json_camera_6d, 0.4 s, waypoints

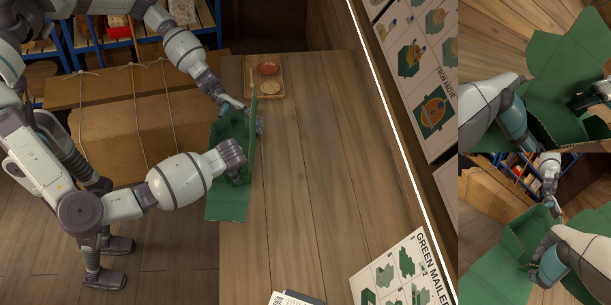R 30 78 1610, 23 67 70, -1 -72 69, 12, tips 21 34 153, 23 79 154, 9 53 83. L 21 -73 1775, -4 97 -23, -100 -1 9, 119, tips 22 32 141, 30 -148 142, 6 -148 143. Base. Camera 1278, -5 -68 -73
{"right": {"position": [0.030, 0.078, 1.610], "rotation": [-0.972, 0.170, 0.162, -0.012, -0.723, 0.691], "gripper": 0.012, "thumb": [0.021, 0.034, 0.153], "index": [0.023, 0.079, 0.154], "middle": [0.009, 0.053, 0.083]}, "left": {"position": [0.021, -0.073, 1.775], "rotation": [-0.087, -0.235, -0.968, -0.996, -0.015, 0.093], "gripper": 0.119, "thumb": [0.022, 0.032, 0.141], "index": [0.030, -0.148, 0.142], "middle": [0.006, -0.148, 0.143]}, "base": [0.000, 0.000, 0.000]}

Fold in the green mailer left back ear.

{"right": {"position": [0.023, 0.055, 1.570], "rotation": [-0.974, 0.064, 0.217, 0.099, -0.742, 0.663], "gripper": 0.037, "thumb": [0.022, 0.017, 0.153], "index": [0.022, 0.097, 0.155], "middle": [0.009, 0.054, 0.089]}, "left": {"position": [0.020, -0.071, 1.778], "rotation": [-0.084, -0.235, -0.968, -0.996, -0.015, 0.090], "gripper": 0.119, "thumb": [0.022, 0.032, 0.142], "index": [0.030, -0.146, 0.144], "middle": [0.006, -0.148, 0.143]}, "base": [0.000, 0.000, 0.000]}
